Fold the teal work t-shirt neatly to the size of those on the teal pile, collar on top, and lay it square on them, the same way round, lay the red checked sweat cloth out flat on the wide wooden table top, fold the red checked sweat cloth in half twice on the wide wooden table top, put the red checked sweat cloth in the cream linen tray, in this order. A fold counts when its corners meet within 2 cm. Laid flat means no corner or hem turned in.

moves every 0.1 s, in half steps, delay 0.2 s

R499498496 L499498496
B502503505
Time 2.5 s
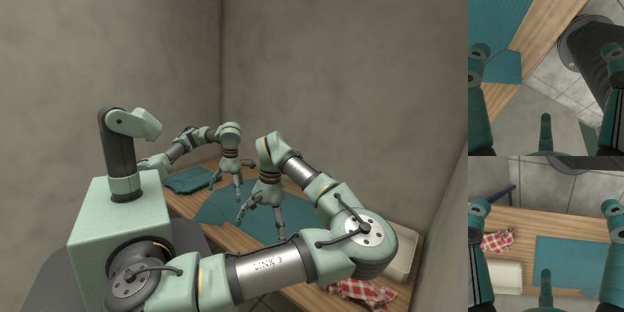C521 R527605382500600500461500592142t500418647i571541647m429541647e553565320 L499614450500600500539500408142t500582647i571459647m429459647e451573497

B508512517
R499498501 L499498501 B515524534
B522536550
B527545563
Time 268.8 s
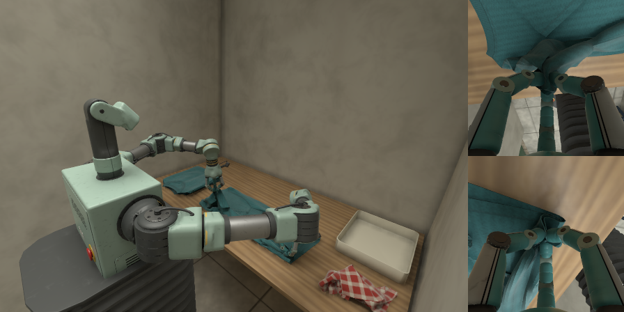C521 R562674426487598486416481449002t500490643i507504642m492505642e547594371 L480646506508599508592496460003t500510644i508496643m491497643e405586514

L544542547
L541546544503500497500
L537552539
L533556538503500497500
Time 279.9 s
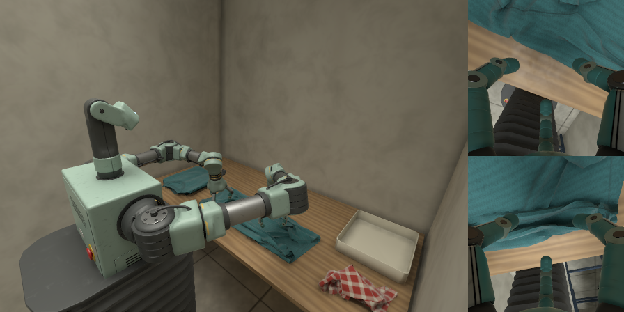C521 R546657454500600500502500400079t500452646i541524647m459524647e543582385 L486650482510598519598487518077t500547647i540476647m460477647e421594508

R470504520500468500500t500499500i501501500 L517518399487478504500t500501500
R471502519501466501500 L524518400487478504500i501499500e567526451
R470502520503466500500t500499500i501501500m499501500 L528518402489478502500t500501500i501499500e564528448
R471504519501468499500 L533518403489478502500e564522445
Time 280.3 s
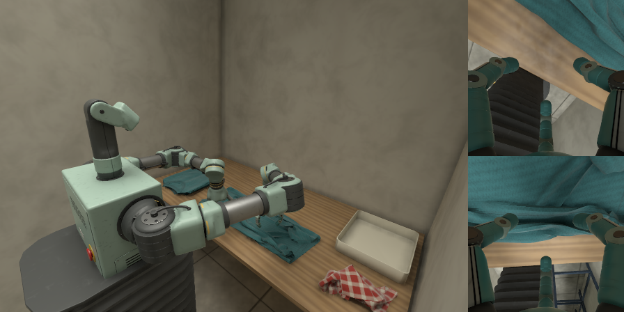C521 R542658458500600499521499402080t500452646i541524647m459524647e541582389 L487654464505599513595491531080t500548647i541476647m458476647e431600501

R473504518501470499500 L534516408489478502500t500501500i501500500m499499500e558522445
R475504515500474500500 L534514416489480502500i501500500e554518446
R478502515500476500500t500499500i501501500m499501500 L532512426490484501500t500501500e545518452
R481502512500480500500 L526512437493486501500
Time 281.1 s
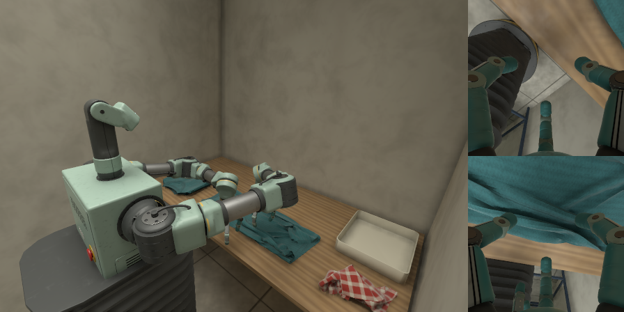C521 R534660464500600500551500414084t500450646i543525647m457525647e538583395 L497659436500600502586499552083t500550647i543475647m457475647e448606484

L502500490
hold
hold
hold
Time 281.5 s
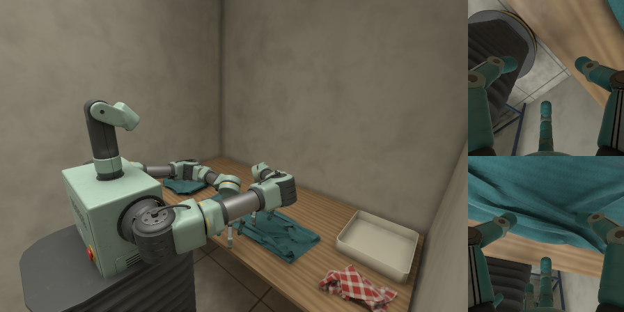C521 R533660465500600500554500416084t500450646i543525647m457525647e537583396 L499660432500600500584500555084t500550647i543475647m457475647e451608481

hold
L499498501
L500498503
hold
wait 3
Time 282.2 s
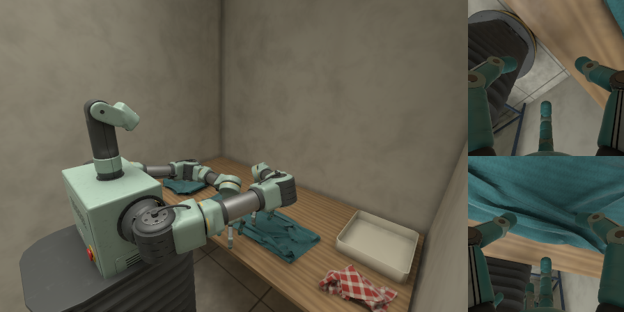C521 R533660465500600500554500416084t500450646i543525647m457525647e537583396 L500660432500600500584500555084t500550647i543475647m457475647e450608481

B505495499
B514487496
B526477493
B535468490
B542461489
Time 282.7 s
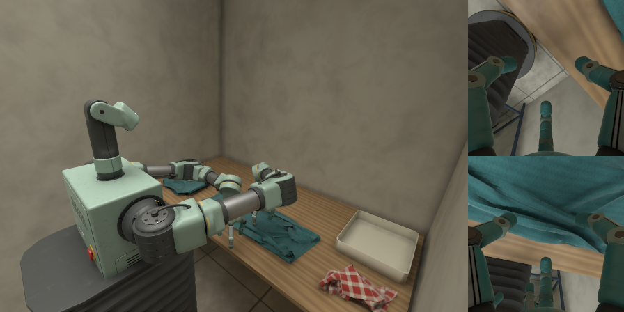C521 R535659464500600500554500416084t500450646i543525647m457525647e540583396 L502660432501600500584499554084t500550647i543475647m457475647e454608481

B546456487
B549455487
B548456487
B544459488
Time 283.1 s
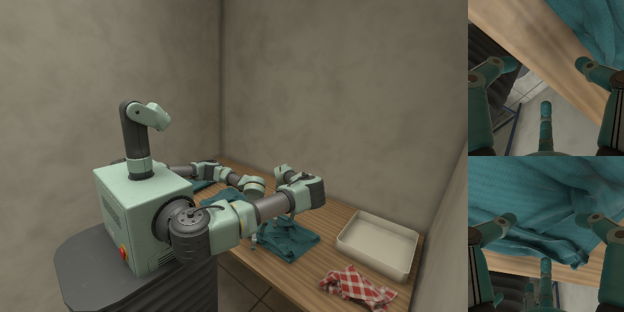C521 R561661462500600500551500414084t500450646i543525647m457525647e562583393 L526661431500600500585500552084t500550647i543475647m457475647e478608481

B538464489
L492496500 B530472491
B520481494
B509491497
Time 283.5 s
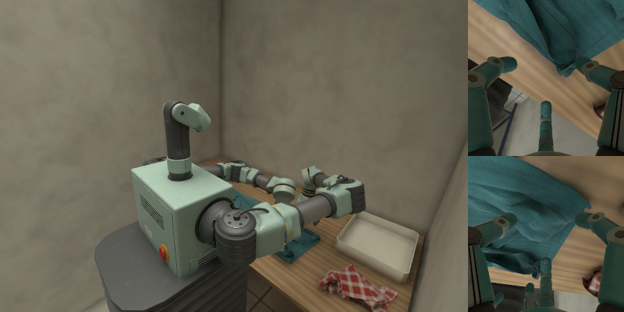C521 R588660457499600500548500413084t500450646i543525647m457525647e587583389 L553660427500600500587500549084t500550647i543475647m457475647e506608480

hold
hold
hold
hold
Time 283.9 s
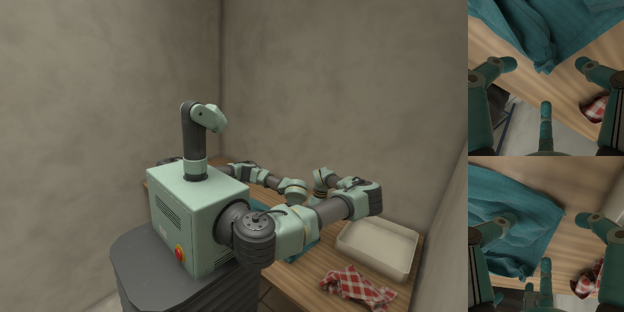C521 R596660456500600500547500412084t500450646i543525647m457525647e595583387 L560660426500600500588500548084t500550647i543475647m457475647e514608480

hold
hold
hold
hold
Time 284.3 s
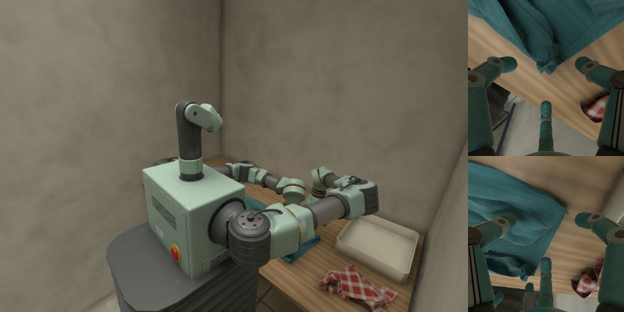C521 R596660456500600500547500412084t500450646i543525647m457525647e594583387 L560660426500600500588500548084t500550647i543475647m457475647e514608479

hold
hold
hold
R497504500 L497504500t500499500i499501500m501500500
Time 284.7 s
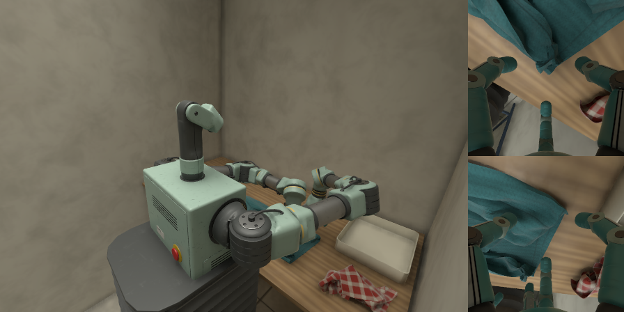C521 R596660456500600500547500412084t500450646i543525647m457525647e594583387 L560660426500600500588500548084t500550647i543475647m457475647e514608479

R497512500t500501500i499499500m501499500 L497512500i500501500
R499524501500502500500 L497524500500502500500t500495500i494504500m506503500
R499534501 L497534500500504500500t500497500i497502500m503502500
R500542503500504500500t500505500i494497500m506497500 L499542499t500493499i492505499m508505499
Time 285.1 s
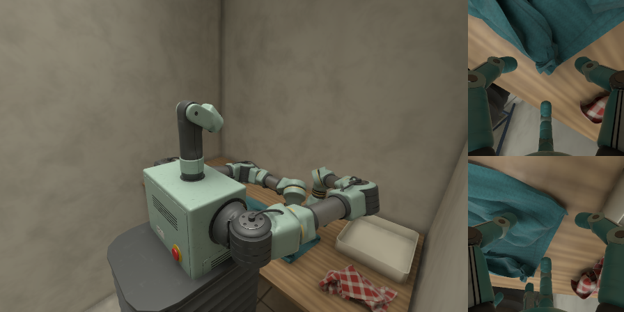C521 R596661456500600500548500412084t500450646i543525647m457525647e594584387 L560661426500600500588500548083t500549647i543475647m457475647e514608479

R500546503t500501500i499500500m501500500 L499546499500504500500t500498500i499500500m501501500
R500548503499504499500t500504500i495497500m505497500 L499548499500504500500
R500548503499504499500t500500501i501500500m499500500 L497548500500504500500t500500501i501499500m499499500
R500546503t500500501 L497546500501504499500t500499500
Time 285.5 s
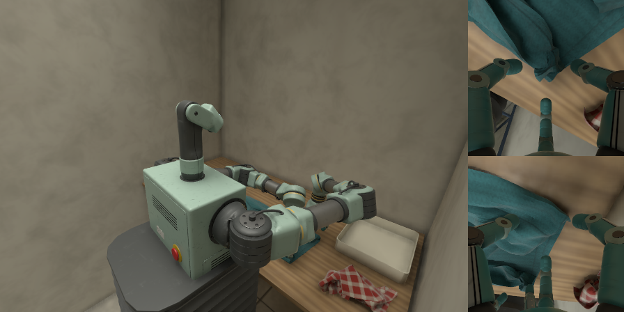C521 R596668456499600500546500411077t500453646i540523647m460523647e594588389 L560668426500600500589500546069t500543646i537479646m463479646e514612479

R500542503501504499500t500499500i501501500m499501500 L497542500501504499500e497514497
R499534501t500500499 L499534499t500496499i494503499m505503499e499506499
R497526500 L500524500t500499500i499501500m501501500e499506499
Lt500496500i495503500m505503500
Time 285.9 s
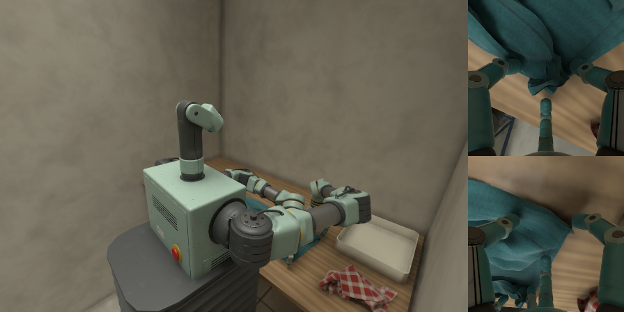C521 R597676457500600499544500410077t500453647i540523647m460523647e593594390 L560676426500600500590500544071t500543647i538478646m462478646e513617478

Lt500501501i500500501m499499501
L497508500499502499500t500501500
R500506500t500503501i498499500m502498501 Lt500499500i498501501m499500500
Rt500507499i491495498m509494499 L500508500t500496499i496502500m505503499
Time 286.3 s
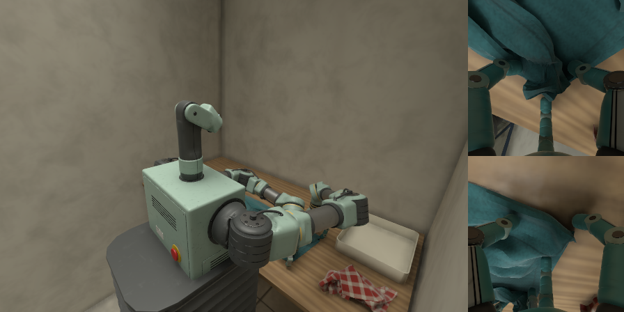C521 R597679457500600500543500410076t500454646i540523647m460524646e592596391 L560678426499600501590500544065t500540647i536479646m466480646e513617477

Rt500515497i481489495m519489496 Lt500491498i491505499m511506497
Rt500518496i478487494m524486494 Lt500488497i486509497m515509496
Rt500512498i487493497m515491497 Lt500492499i489507499m509505498
Rt500506500i496498500m506497500 Li494504501m503502500
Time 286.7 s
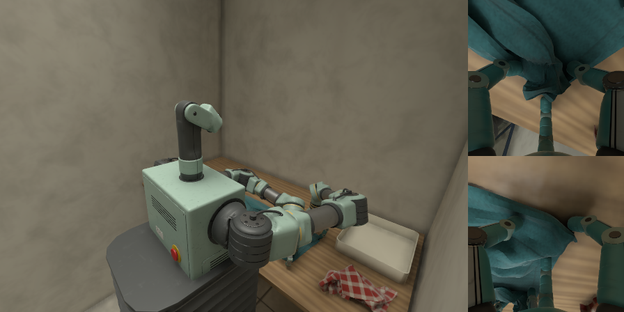C521 R597679457500600499543500410060t500461645i531518645m467519645e592596391 L560679426499600501590500543059t500537646i535479645m469482646e513616477

Rt500502501i501501502m500500502 Lt500499501i499501502
Rt500501502i503501503m498501503 Lt500500501i501500502m498499502
Rt500500501i503501502m497501502 Li501499502
Rt500497501i505503502m494503502 Lt500502501i502498502m497498501
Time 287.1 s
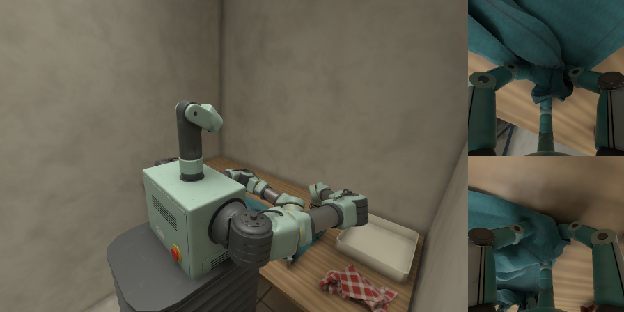C521 R597679458500600500544500410033t500472644i520512643m481512643e592596391 L560679426500600501590500543041t500529645i526485644m477487644e513617477

R498502496t500491501i510506502m488506503 Lt500505501i505497502m494497501
Rt500488502i513508502m485509503 Lt500507501i506496503m492496501
Rt500488501i512507501m486509502 Lt500507501i506496503m493496501
Rt500491501i509505501m487508502 Lt500506500i507495503
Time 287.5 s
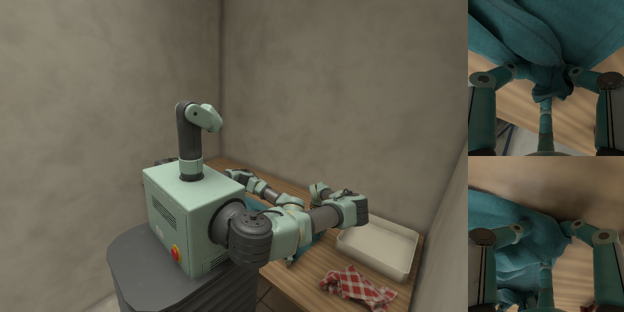C521 R597679457500600500544500410041t500470645i525514645m477513644e592596391 L560679426500600501590500543045t500531646i527485644m474485646e513617477

Rt500493500i506503500m488507502 Lt500505500i508494503
Ri501500500m489506502 Li509494503
Rt500502500i497498500m496503502 Lt500499501i505496503m502501500
Rt500509499i489494498m509495499 Lt500494499i496502500m508505498
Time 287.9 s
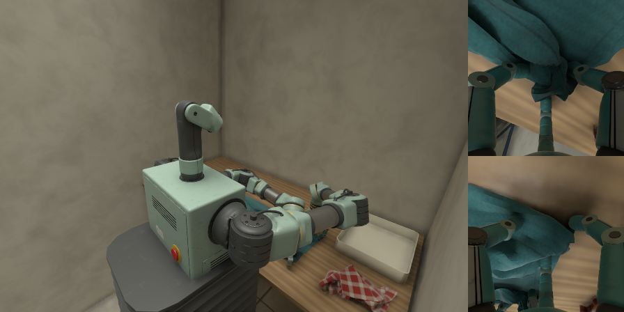C521 R597679457500600500543500410066t500458646i537521647m467519645e592596391 L560679426500600501590500543056t500538646i528484644m467481647e513617477

Rt500520495i477487492m523487493 L496506502t500487497i487507497m517510495
Rt500527491i469482486m533481486 Lt500482494i480511493m522512491
Rt500518495i480489492m522487492 Lt500489497i486507496m513507495
Rt500506500i495497500m506497500 Lt500496500i495503500m503501500
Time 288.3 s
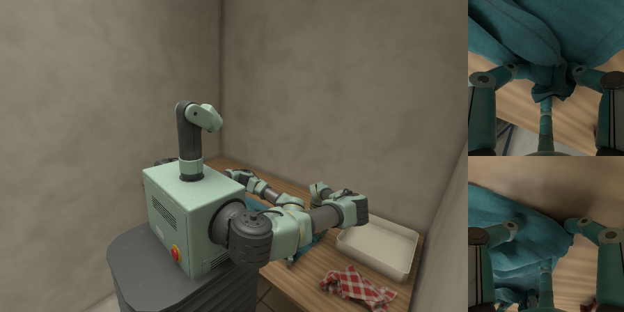C521 R597679457500600500543500410047t500466645i526515644m474515644e592596391 L560679426500600501590500543044t500533645i525486644m475486645e513617477

R497496497t500498504i504503506m496502506 Lt500501503i502499504m496498504
Rt500497504i505504506m495503506 L496498499t500502502i503498504m495497504
Rt500497503i505503504m495503504 Lt500502502i503498504m496498503
Rt500496501i507504503m493504503 Lt500504501i506496503m495497502
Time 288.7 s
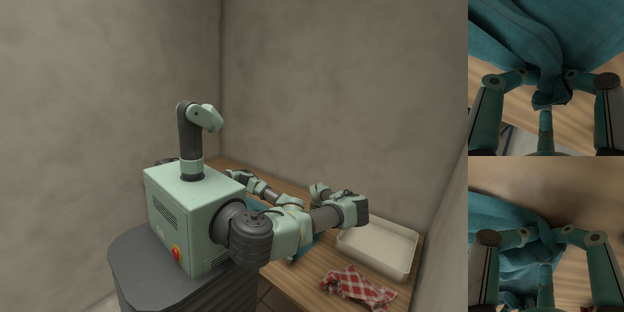C521 R597680457500600500544500410011t500482642i511506640m491505640e592596391 L560679426500600500590500543021t500523643i514492641m485491642e513617477

Rt500480503i489494499m510495500 Lt500507502i511493504m492495502
Rt500493499i464479487m532481488 Lt500509502i514491504m490494502
Rt500496499i466480488m530483489 Lt500508502i515491504
Rt500498499i477489491m521491492 Lt500507501i515491504m495497501
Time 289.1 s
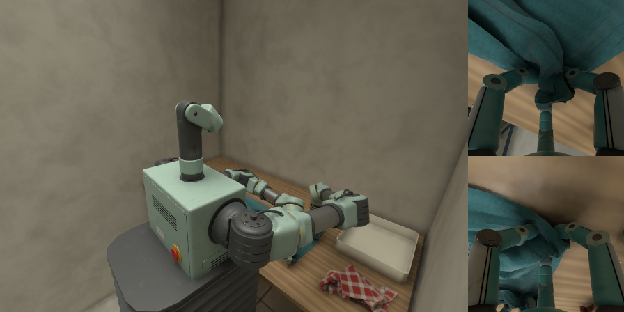C521 R597679457500600500543500410021t500476644i515509645m488507643e592596391 L560679426500600500590500543029t500526645i516492643m479488645e513617477

Rt500494501i481497492m518499493 Lt500506501i514491504
Rt500494502i484500494m516502495 Li514491504
Rt500495501i485501494m514503495 Lt500502500i507494503m500501500
Rt500498501i493506497m506507498 Lt500494499i497501501m507504498
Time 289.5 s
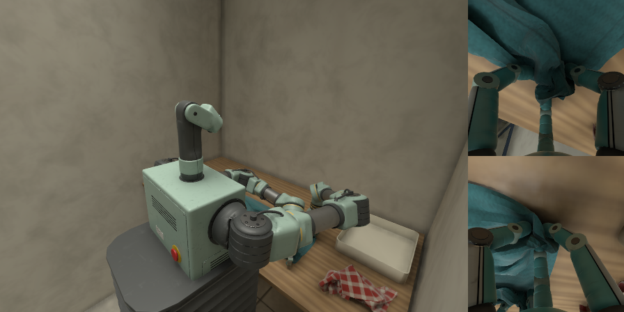C521 R597678457500600501543500410018t500469644i508495648m492494647e592596390 L560679426500600500591500543047t500534646i524487644m472483647e513617477

Rt500500501i509514499m490516500 L497506503t500488497i489506498m515509495
R494508497i519520498m479521499 Lt500482494i482510493m521512491
Rt500501501i521518499m476520500 Lt500488496i486508495m514508494
Ri520514499m476517501 Lt500495499i495503499m504502499
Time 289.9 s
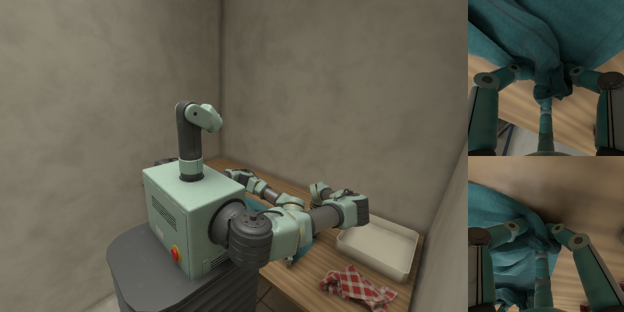C521 R597679457500600501544500410019t500465646i510500648m492498646e592596391 L560679426500600501590500543037t500529645i522488644m478487645e513617477

Ri508505500m481514501 Lt500501502i501499503m497498503
Rt500499501i502500500m486511501 Lt500503503i503498504m495497504
Rt500501500i497497500m496503501 Li504497503
Ri496497500m500499501 Lt500504502i506496504m495497503
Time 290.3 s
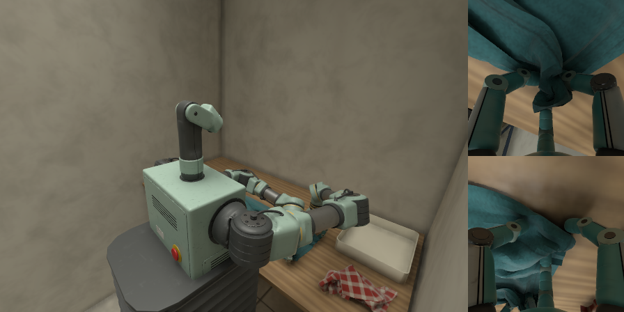C521 R597679457500600501544501410053t500467646i531519646m471517645e592596391 L560679426500600500590500543015t500519643i512494641m488493641e513617477

Rt500501500m501498502 Lt500506502i510494504m492496502
Rm502498501 Lt500508502i512492504m491495502
Rm502498501 Lt500508502i513492504
Rm503498501 Lt500507502i513492504m496497501
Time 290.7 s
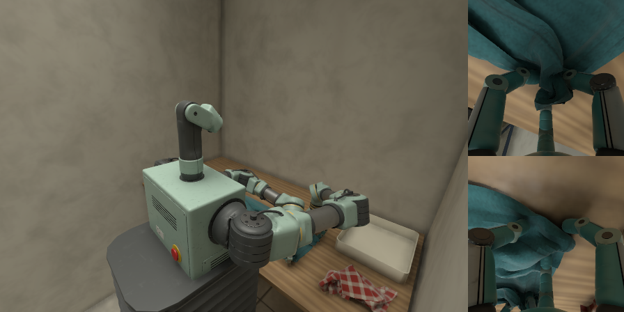C521 R596679457500600500543500410051t500468646i528516646m468519645e592596390 L560679426500600500590500543023t500522645i514493643m482490645e513617477

Lt500506502i512492505
Rm500500501 Lt500505501i512492504
Rt500508498i490494497m508495498 Lt500505501i512491504
Rt500515495i481489492m517490494 Li513491505
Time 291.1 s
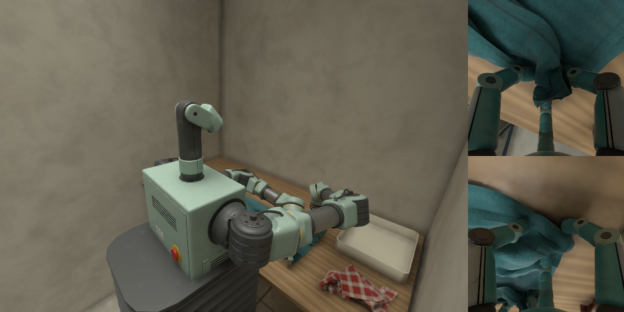C521 R596679457500600500543500410049t500468646i527516646m471517646e592596391 L561679426500600500590499543038t500528646i521489644m475485646e513617477

Rt500519493i476487488m523487490 Lt500502501i508494504
Ri484491492m516491493 L494506503t500493498i496502500m508505497
Rt500504500i496498500m504498500 L494506503t500486495i488507495m516510493
Rt500498503i503502505m497502504 Lt500482493i482510492m521512490
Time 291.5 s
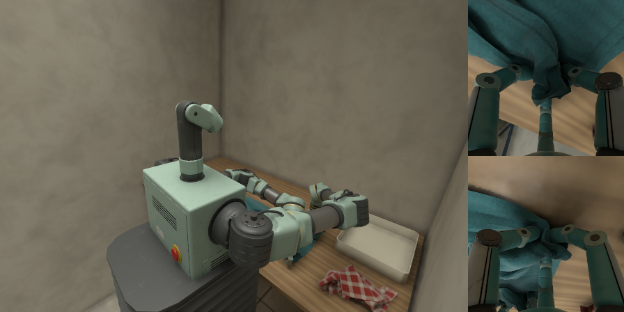C521 R596680457500600500543500410009t500485641i508504638m488506639e592596391 L561679426500600500590500543040t500530647i522487645m475485646e513617477

Rt500496504i505503505m495504505 Lt500489496i488507495m513508494
Rt500497503i504503504 Lt500497500i497502500m503501500
Rt500500503i501501503m498502503 Lt500501502i501500503m497499503
Rt500501501i500501502m498501502 Lt500502502i502499503m497498503
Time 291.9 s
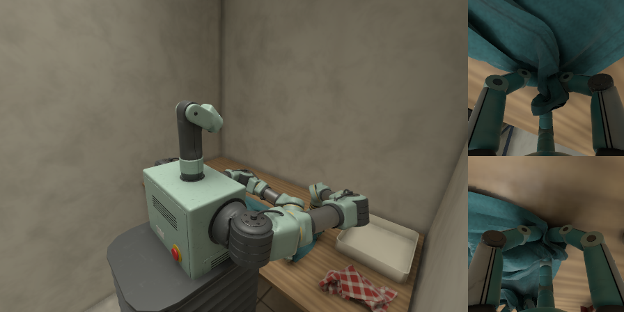C521 R596679457500600500544500410013t500484643i511506642m486508642e592596391 L560680427500600500590500543009t500516642i511494640m491495640e513617477

Rt500497501i503502501m497502502 Lt500503502i504498503m495498503
R497502497t500491502i508505502m493504503 Lt500506502i507496504m492496503
Rt500488502i511506502m491505503 Lt500507502i510494504m491495503
Rt500489502i509505501m491506503 Lt500507503i511494505
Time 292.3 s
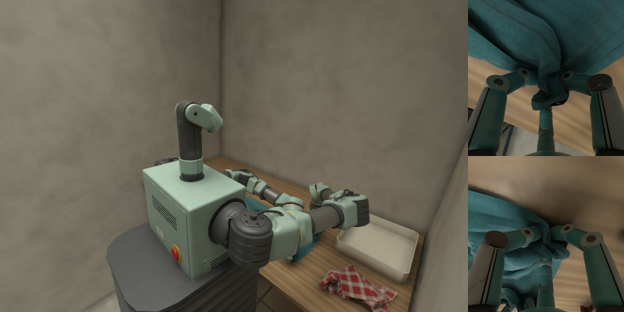C521 R596679457500600500543500410015t500485644i513508645m486508644e592596390 L560679426500600500590500543015t500518644i512494642m487493644e513617477

Rt500491501m491505502 Lt500506503i511493505
Rt500493501m491505502 Lt500506502i512493505
Rm492505502 L497504503i512492505
Rt500500501i498499500m497502502 Lt500502501i508495504
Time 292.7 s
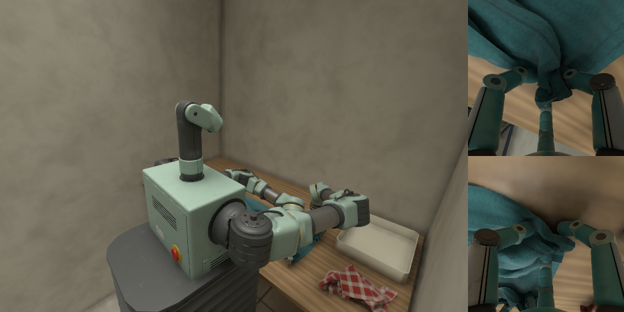C521 R597679457500600500543500410035t500473646i523513646m480512645e593596390 L561679426500600500590500543027t500523646i516491644m479488646e513617477

Rt500507498i490494496m507496498 Lt500496499i499500501m505502498
Rt500517493i479488489m519489491 Lt500490497i493504498m511506496
R496504499t500524489i472484482m528484483 Lt500486494i487507494m516509492
Rt500515494i483490490m519489490 Lt500490496i490506496m511507495
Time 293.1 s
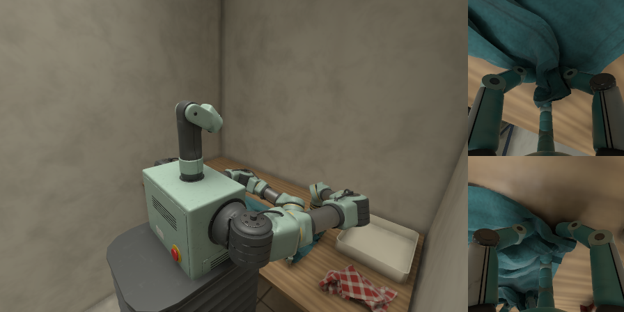C521 R596679457500600500543500410027t500476645i517510644m481511644e593596390 L561679426500600500590500543025t500522646i516491644m482489645e513617477

Rt500504500i494497499m507497498 Lt500497499i496502499m503502499
Rt500500502i498500502m503500501 Lt500500501i500501502m498499502
Rt500499502i500501502m501501502 Lt500501501i502500502m497498502
Ri500501502m500501501 Lt500501501i502499502m497498502
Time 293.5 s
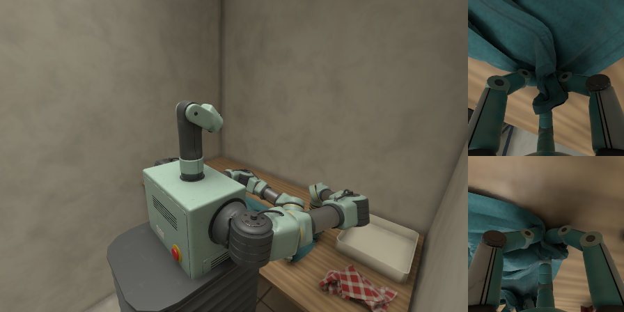C521 R596680457500600500544500410005t500487642i508504640m491504641e592596390 L560679427500600500590500543010t500515643i510493642m490494642e513617478

Rt500498502i502502502m498502502 Lt500501501i503499502m497499502
Rt500494502i507504503m493504503 Li504498503m497499502
Rt500492503i510506504m490506504 Lt500502501
Rt500492503m490506504 Lm498499501
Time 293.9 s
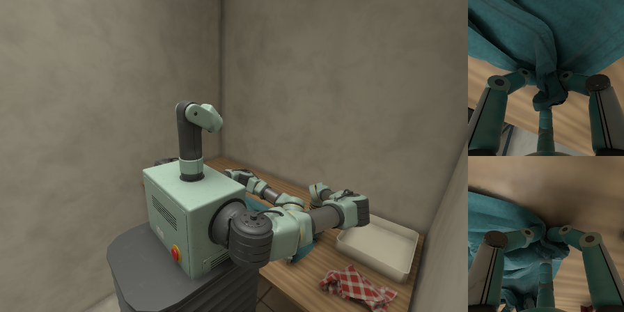C521 R596679457500600500543500410008t500486644i510506643m490505643e592596390 L561679427500600500590500543014t500516645i511494643m487492645e513617478

Rt500493502m491505503 Lt500502501
Rt500497502i499500500m496502502 Lt500500501i503498502m500500499
Rt500502500i494497498m503499500 Lt500497499i498501500m505503497
Rt500507498i489493495m509495497 L499504501t500493497i494503498m510505495
R497504497t500511495i485491492m514492493 Lt500493497i493504498m509505496
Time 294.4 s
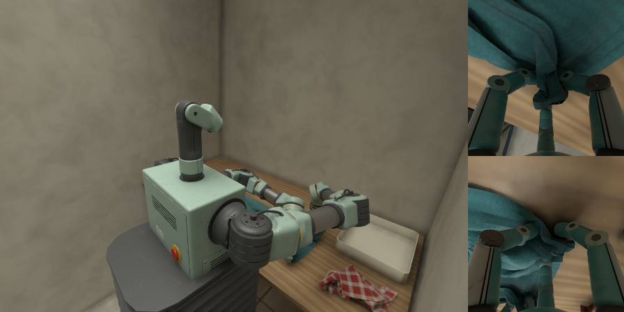C521 R596679457500600500543500410025t500479646i518511647m483509645e593596390 L561679426500600500590500543016t500517645i512494643m485491646e513617478

Rt500511495i487492493m513492493 Lt500492496i492505496m509505495
R497500497t500509496i490494494m510494494 Lt500486493i485510490m515509490
Rt500506498i492496496m509496496 Lt500486493i484510490m515510490
Rt500512494i484492490m516492490 Lt500481489i478513484m521513484
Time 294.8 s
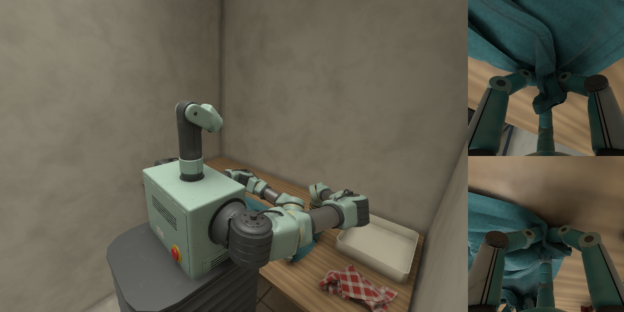C521 R596680457500600500544500410004t500488643i508504642m491504642e592596390 L561679427500600500590500543008t500514644i509494643m491494643e513617478

Rt500515492i481490487m519490487 Lt500479488i477514483m522513483
Rt500519489i477488482m523487482 Li477515482m522513482
R497500497t500519488i476487481m524487481 L499500501t500479487
Rt500519488
Rm525487481
hold
hold
R497500497
Rt500520488
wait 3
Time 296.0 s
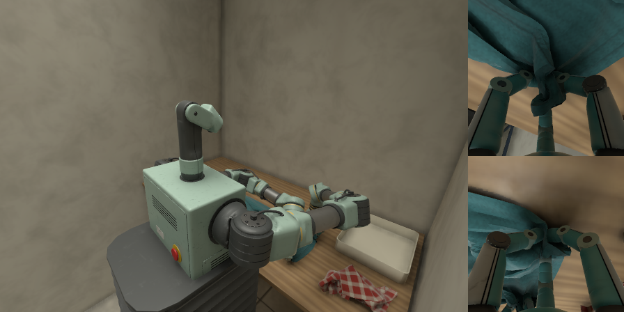C521 R596679456500600500544500410002t500489643i507503642m492504643e593596390 L561679427500600500590500543005t500512644i508494642m493495642e513617478

R496494499m525486480 L499496501
R496486499i475487480 L499488501
R494474500 L496476502
R493464502 L494464503
R492456503 L493458505
R492454503 L493454505t500479487i479515482
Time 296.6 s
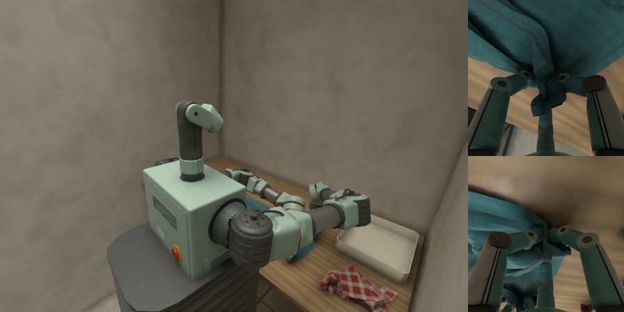C521 R596678456500600500543500410002t500490643i507503643m492504643e593595390 L561678427500600500590500543003t500512644i506494642m495495641e513616478

R493456502 L494456503
R493462502 L494462503
R496470502 L496472502
hold
